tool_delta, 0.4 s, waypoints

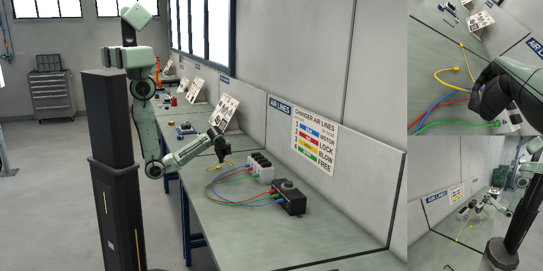R 91 725 1710, 15 98 12, 25 -16 96, 0, tips 23 45 129, 25 61 132, 9 54 76, -13 52 68. Base. Camera 848, -1 32 95, 100 3 0

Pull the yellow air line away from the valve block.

R495414553511507507500t502520488i504480485m500500500r500499500 B500500500
